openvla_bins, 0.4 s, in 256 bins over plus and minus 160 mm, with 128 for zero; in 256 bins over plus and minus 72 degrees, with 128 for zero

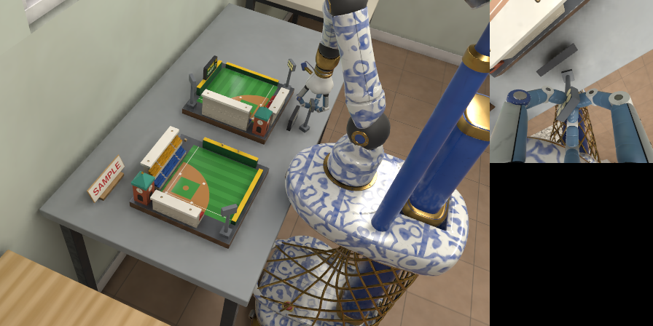R 234 -192 1565, -11 66 74, 99 4 12, 11, tips 0 -17 132, 9 7 131, -9 7 131. Base. Camera 1934, 12 -66 -74

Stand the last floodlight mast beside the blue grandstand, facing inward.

129 121 121 128 128 128 0 128 128 128 129 127 128 128 127 128 128 128 128
